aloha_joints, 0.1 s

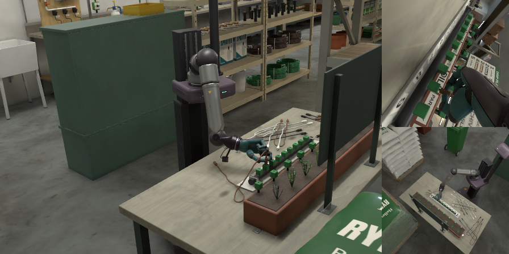R joints 20 74 3 78 -72 -65 -56, 721 -28 77, 97 9 -24, -9 100 -2, 0, tips 17 36 106, 18 57 108, 6 45 62, -10 43 56, -22 42 51. Torso joints 739. Base. Camera 1933 -892 845, -85 37 -38, 42 91 -6
[0.355, 1.286, 0.049, 1.368, -1.252, -1.131, -0.984, 0.00, 0.017, 0.036, 0.106, 0.018, 0.057, 0.108, 0.006, 0.045, 0.062, -0.010, 0.043, 0.056, -0.022, 0.042, 0.051, 0.739, 0.000, 0.000, 0.000]

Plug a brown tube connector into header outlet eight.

[0.356, 1.309, 0.047, 1.350, -1.256, -1.130, -0.977, 0.00, 0.020, 0.052, 0.098, 0.022, 0.040, 0.096, 0.006, 0.045, 0.063, -0.010, 0.043, 0.055, -0.022, 0.042, 0.051, 0.739, 0.000, 0.000, 0.000]
